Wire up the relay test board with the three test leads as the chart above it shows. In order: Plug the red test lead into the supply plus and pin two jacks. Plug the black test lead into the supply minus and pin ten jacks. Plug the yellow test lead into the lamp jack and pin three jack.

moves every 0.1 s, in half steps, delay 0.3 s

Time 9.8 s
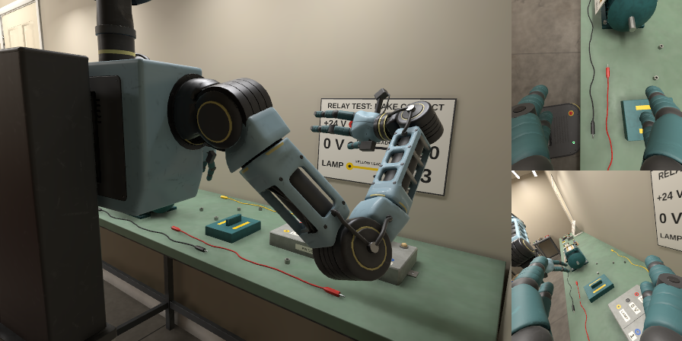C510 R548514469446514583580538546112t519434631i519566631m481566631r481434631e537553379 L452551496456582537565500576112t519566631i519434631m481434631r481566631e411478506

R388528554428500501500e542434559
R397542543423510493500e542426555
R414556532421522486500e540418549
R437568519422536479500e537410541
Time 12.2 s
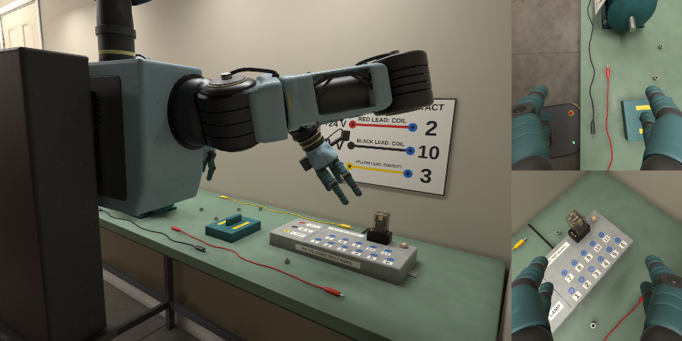C510 R555551466557582504508500400112t519434631i519566631m481566631r481434631e557490396 L452551496456582537565500576112t519566631i519434631m481434631r481566631e411478506

hold
R496498498
hold
hold
R496498498
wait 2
R498500498 L498502498
R498510498e500512502 L498512498e502512500
R498528498e500528502 L498530498e502530500
R498546500e500546502 L498548500e502546500
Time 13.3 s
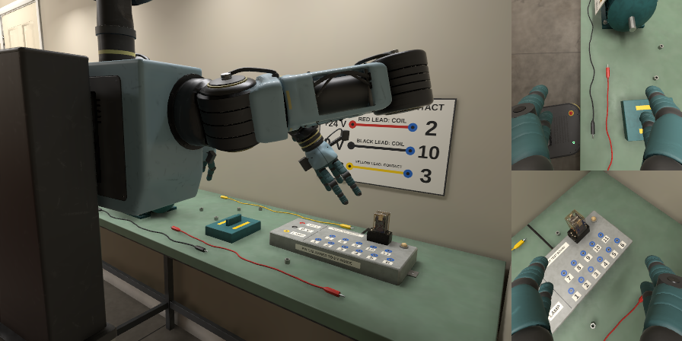C510 R555551466557582504508500400112t519434631i519566631m481566631r481434631e557490397 L452551496456582537565500576112t519566631i519434631m481434631r481566631e411478506

R498558500e500556504 L498560500e502556502
R498556500e500554504 L498558500e502556502
R498550498e500550502 L498550498e500552500
R496546498e500550500 L498546498e498550500
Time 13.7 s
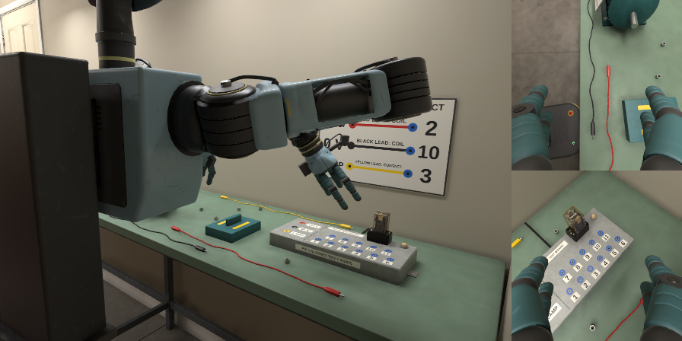C510 R555555466557582504508500400112t519434631i519566631m481566631r481434631e557494397 L452556496456582537565500576112t519566631i519434631m481434631r481566631e412482506

R496538498e500548500 L496538498e496546498
R498524498e500534500 L496524500e494534500
Le498516500
hold
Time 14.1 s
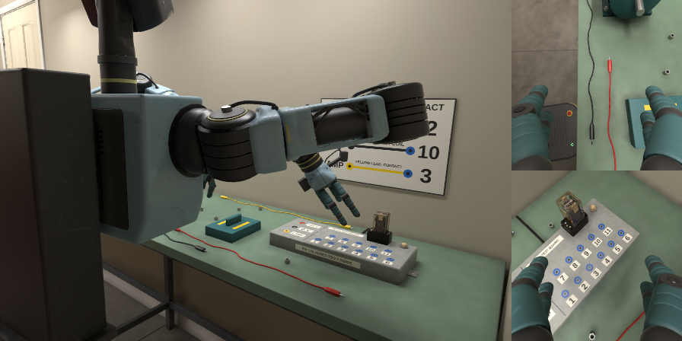C510 R555565466557582504508500400112t519434631i519566631m481566631r481434631e557503397 L452565496456582537565500576112t519566631i519434631m481434631r481566631e412492506

L498500498
hold
hold
B500502498
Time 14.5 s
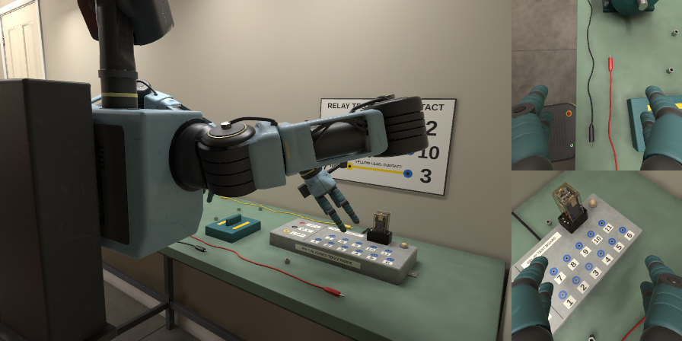C510 R555568466557582504508500400112t519434631i519566631m481566631r481434631e557508396 L452568496456582537565500576112t519566631i519434631m481434631r481566631e411496506

B499510488
R496498500 B499523472
B499536455
B499547443
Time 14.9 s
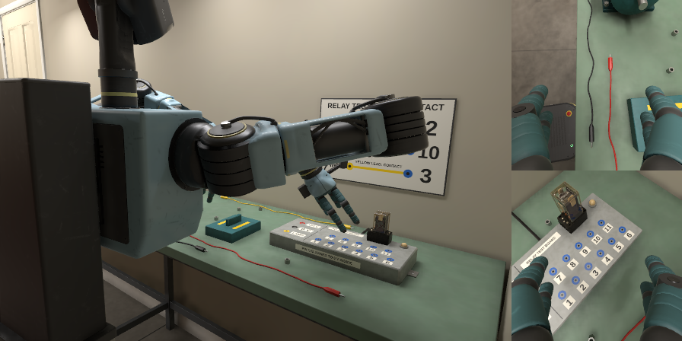C510 R555569466557582504507500400112t519434631i519566631m481566631r481434631e556508396 L452568496456582537565500576112t519566631i519434631m481434631r481566631e411496506

B499555434
B499559429
B499558429
B499554433
